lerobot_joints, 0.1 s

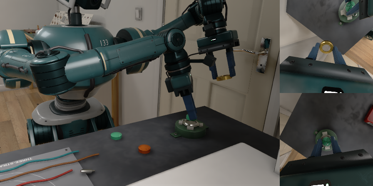R joints 93 -9 -78 78 -103 86 39, 441 183 62, 25 26 -93, 73 -68 0, 29. L joints -19 119 41 116 107 -82 152, 417 320 152, 32 8 -94, -89 -30 -33, 45. Torso joints 248. Base. Camera 910 -293 336, -80 51 -32, 53 85 3
{"right_j1.pos": 93.3, "right_j2.pos": -8.6, "right_j3.pos": -78.1, "right_j4.pos": 77.7, "right_j5.pos": -102.7, "right_j6.pos": 85.6, "right_j7.pos": 39.0, "right_grip.pos": 27, "left_j1.pos": -19.4, "left_j2.pos": 119.3, "left_j3.pos": 41.0, "left_j4.pos": 116.4, "left_j5.pos": 106.6, "left_j6.pos": -82.5, "left_j7.pos": 151.5, "left_grip.pos": 40, "t1.pos": 247.5, "forward.pos": 0.0, "left.pos": 0.0, "turn_left.pos": 0.0}

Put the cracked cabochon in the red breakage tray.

{"right_j1.pos": 95.0, "right_j2.pos": -6.9, "right_j3.pos": -76.9, "right_j4.pos": 74.4, "right_j5.pos": -101.7, "right_j6.pos": 86.8, "right_j7.pos": 37.5, "right_grip.pos": 22, "left_j1.pos": -19.5, "left_j2.pos": 119.3, "left_j3.pos": 41.1, "left_j4.pos": 116.4, "left_j5.pos": 106.6, "left_j6.pos": -82.5, "left_j7.pos": 151.5, "left_grip.pos": 35, "t1.pos": 247.5, "forward.pos": -0.1, "left.pos": 0.0, "turn_left.pos": 0.0}
